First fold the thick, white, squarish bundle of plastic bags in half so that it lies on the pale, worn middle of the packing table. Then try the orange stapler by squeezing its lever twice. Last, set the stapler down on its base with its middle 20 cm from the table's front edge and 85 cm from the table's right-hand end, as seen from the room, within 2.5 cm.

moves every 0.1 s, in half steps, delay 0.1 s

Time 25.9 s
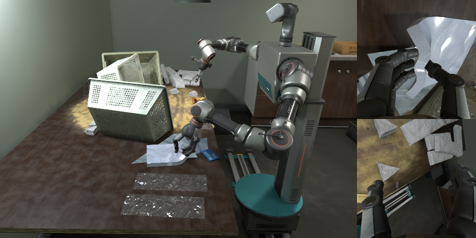C524 R540624744480572566527439575126t500425645i523574647m500574647r477574647e604579771 L505663530457590495410457490015t500522644i523495643m500489644r477495643e595627483

hold
hold
Lr500507497
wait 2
L496502499500500500500
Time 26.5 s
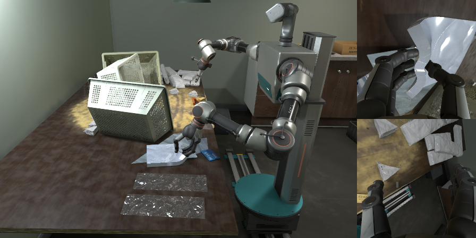C524 R540624744480572566527439575126t500425645i523574647m500574647r477574647e604579771 L505663530455589495412454490015t500522644i523495642m500489644r477496643e596627482

L494488497
L492476497
L492464500500500503500t500470485i500510496m500515495r500508496
L492460500m500516494r500509496
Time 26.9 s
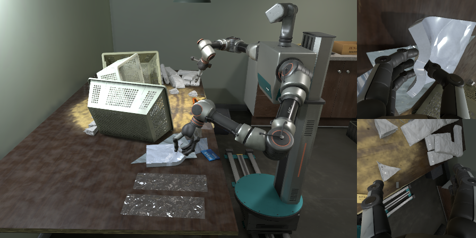C524 R540624744480572566527439575126t500425645i523574647m500574647r477574647e604579771 L504661529455589495411455490015t500520644i523494644m500488645r477495643e595626482

L487460499500500503500
L482458499499500504500m500517494
L475454497499500504500t500471485i500512495
L469450497500500506500
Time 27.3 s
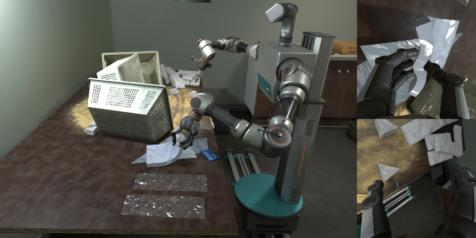C524 R540624744480572566527439575126t500425645i523574647m500574647r477574647e604579771 L501652529453588495412453491014t500519644i523493644m500487645r477495644e591623482

L465444496500500506500r500510495
L463442494500500506500m500518493
L462440496500500506500
L466438497499500504500
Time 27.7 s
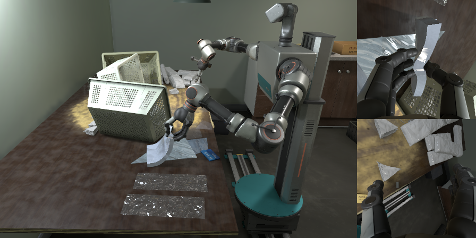C524 R540624744480572566527439575126t500425645i523574647m500574647r477574647e604579771 L493640528450587495414450490014t500519644i523493645m500487645r477495644e585620484

L470438496
L475442497e467482516
L477446497i500513494
L482456499
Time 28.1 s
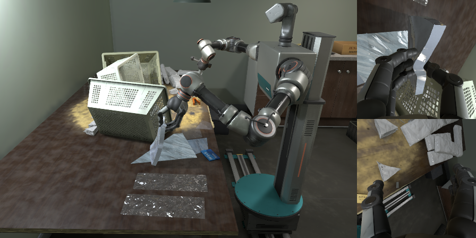C524 R540624744480572566527439575126t500425645i523574647m500574647r477574647e604579771 L486627527450586495414449491014t500519644i523493645m500487645r477495644e577615488

L490470499
L497484500
hold
L500498500500500503500
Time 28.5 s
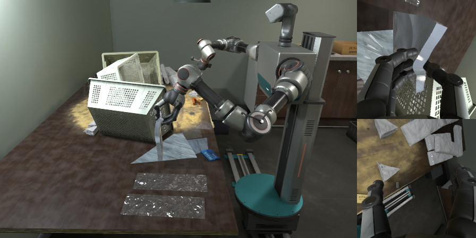C524 R540624744480572566527439575126t500425645i523574647m500574647r477574647e604579771 L483621527449586495414449491014t500519644i523493645m500487645r477495644e573612490

hold
hold
hold
hold
